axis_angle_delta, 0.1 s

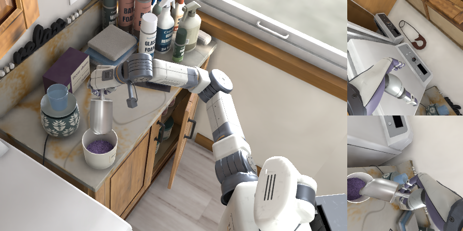R 430 -580 287, 1 -38 -93, 99 -10 5, 10, tips 15 34 124, 24 58 126, 7 60 125, -10 42 56, -22 42 51. L 483 -7 353, 35 -91 -19, -93 -37 5, 96, tips 15 12 123, 21 -106 124, 4 -106 125, -13 -107 122, -28 -104 102. Base. Camera 479 359 1387, -19 -59 -79, -98 16 12

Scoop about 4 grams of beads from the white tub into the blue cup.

right position: 0.0 0.0 0.0; rotation: 0.78 -0.63 -0.01 0.2; gripper: 0.0; thumb: 0.2 2.0 -0.7; index: -0.2 -1.1 -0.4; middle: -0.1 -0.9 -0.4; ring: 0.0 0.1 -0.1; little: 0.1 0.0 0.1
left position: 0.0 0.0 0.0
base: 0.0 0.0 0.0
